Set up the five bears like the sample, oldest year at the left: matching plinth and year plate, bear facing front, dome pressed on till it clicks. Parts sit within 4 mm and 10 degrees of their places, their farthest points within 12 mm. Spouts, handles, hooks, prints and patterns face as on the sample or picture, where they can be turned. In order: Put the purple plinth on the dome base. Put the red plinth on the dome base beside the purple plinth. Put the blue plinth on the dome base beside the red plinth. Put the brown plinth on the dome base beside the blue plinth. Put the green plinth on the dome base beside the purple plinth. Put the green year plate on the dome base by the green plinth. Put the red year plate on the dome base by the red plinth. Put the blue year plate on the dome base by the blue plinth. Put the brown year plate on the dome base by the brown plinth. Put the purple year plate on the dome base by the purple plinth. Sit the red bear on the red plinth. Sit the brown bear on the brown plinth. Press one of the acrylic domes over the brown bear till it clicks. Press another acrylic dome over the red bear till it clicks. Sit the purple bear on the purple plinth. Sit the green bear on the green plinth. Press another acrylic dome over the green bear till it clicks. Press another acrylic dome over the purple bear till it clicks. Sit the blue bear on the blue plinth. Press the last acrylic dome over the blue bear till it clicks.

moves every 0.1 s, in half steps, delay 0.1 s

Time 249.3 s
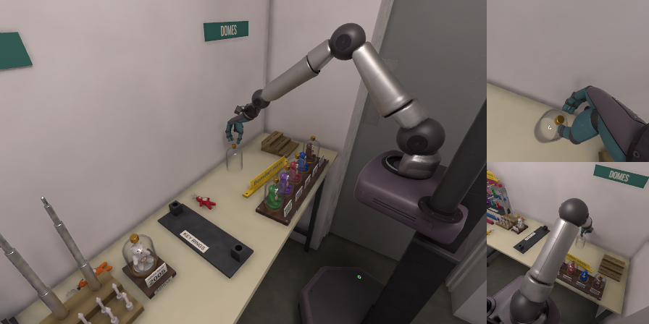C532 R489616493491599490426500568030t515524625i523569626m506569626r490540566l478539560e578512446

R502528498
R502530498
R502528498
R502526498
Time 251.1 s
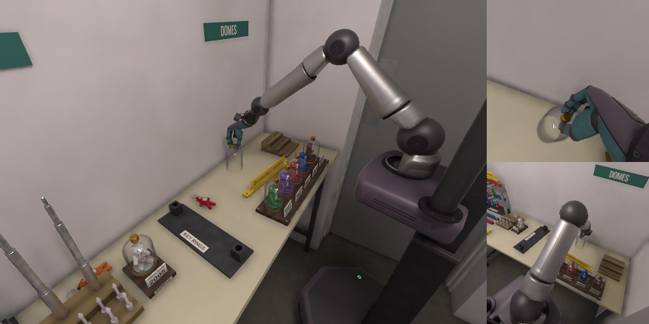C532 R489624493491599489427500568016t515529625i524560626m506561626r490540566l478539560e574516447

Rr500500497l501500497
R504496501t501507498i500497499
R508486500500502502500t501506499i499497499m500497499r500500497l500500498
R517472503500506502500
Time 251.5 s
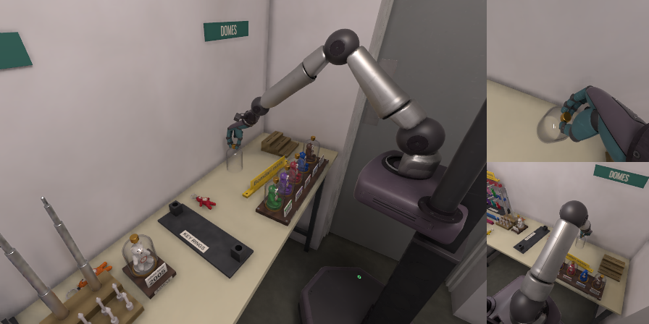C532 R489624493491599489427501568015t515531624i524561626m506562626r490540563l479539557e574516447

R540454504500514502500r500501498l500501498
R563442508500524500500
R590436511500534500500
R605432514500540500500
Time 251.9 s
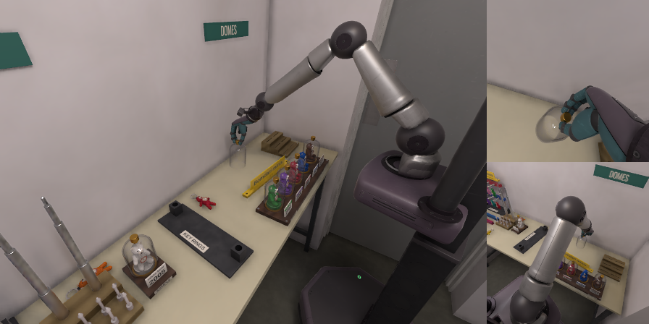C532 R495617493489599490433500574015t515531625i524561625m506561626r490541561l479540555e577510443

R615434514500544500500
R619436515500546498500
R615444514500546498500
R607452513500542500500
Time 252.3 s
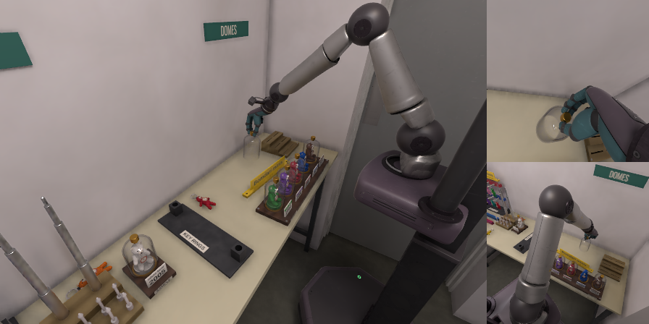C532 R512607496487599493452500588015t515531625i524561625m506561626r490541561l479540555e582500431

R586468511500534500500
R563482508500524500500
R538492505
hold
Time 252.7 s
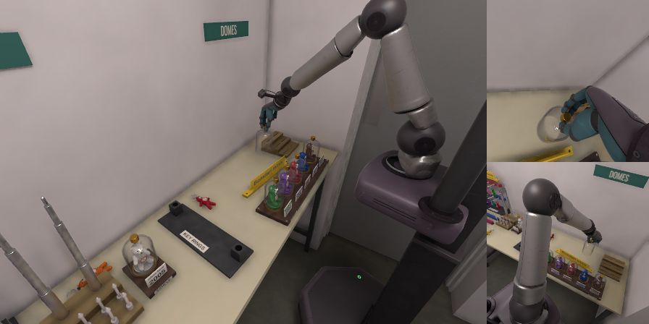C532 R525602498486599495469500595015t515531625i524561625m506561626r490541561l479540555e586496421

hold
hold
hold
R519486494
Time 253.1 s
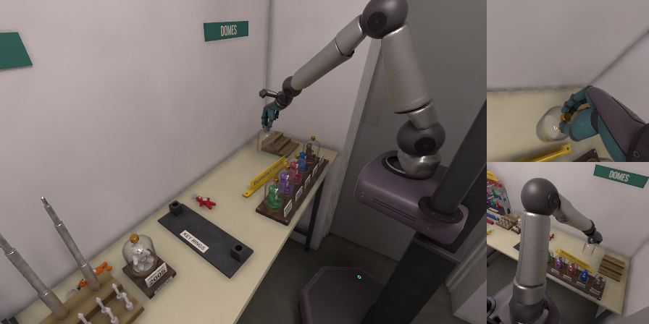C532 R526602498486599496470500596015t515531625i524561625m506561626r490541561l479540555e586495420

R536474489
R564464481
R585464475500500498500
R598468470
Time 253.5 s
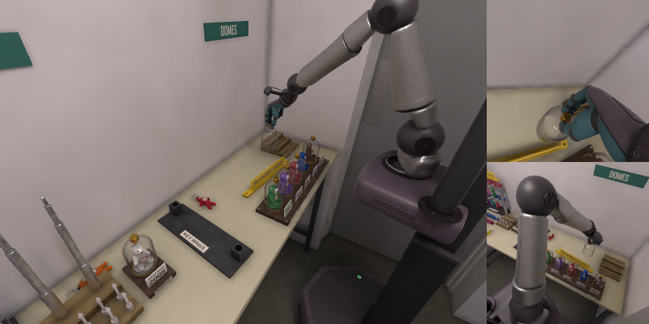C532 R532599496486599496470500596015t515531625i524561625m506561626r490541561l479540555e590493418

R604472467
R606478467
R607482466
R609488466
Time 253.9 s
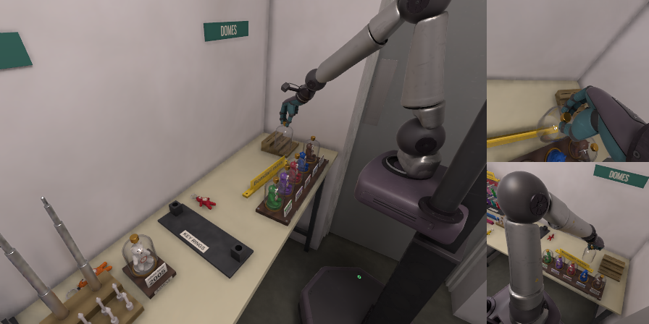C532 R548595491487599496470500596015t515531625i524561625m506561626r490541561l479540555e603487413

R607496466500500498500
R600514468
R588534472
R561566480
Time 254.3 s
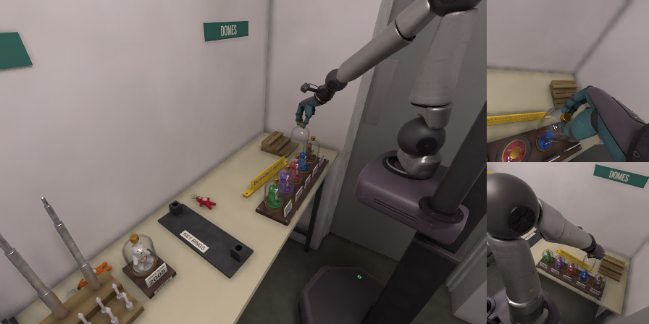C532 R565595486487599496470500596015t515531625i524561625m506561626r490541561l479540555e617484409

R535592489
R514606497
R504604499
R502584500
